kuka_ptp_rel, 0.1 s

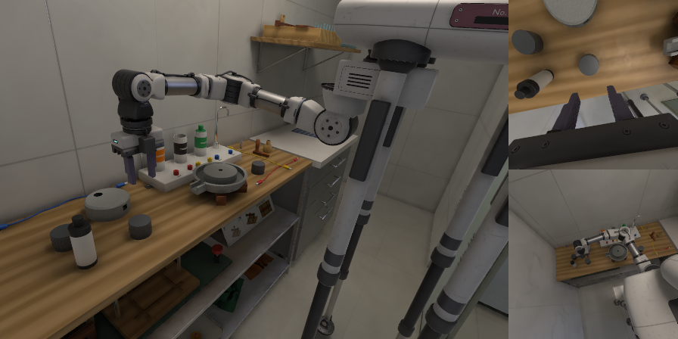R joints -3 97 -85 94 97 -95 98, 584 410 992, -1 0 -100, -2 -100 0, 46. Torso joints 658. Base. Camera 26 768 1325, 48 -77 -43, -82 -56 10

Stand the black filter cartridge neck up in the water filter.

PTP_REL {A1 0.15, A2 0.01, A3 0.06, A4 0.15, A5 0.02, A6 0.02, A7 0.01}
SET_base({forward 0.0, left 18.4, turn_left 0.02})
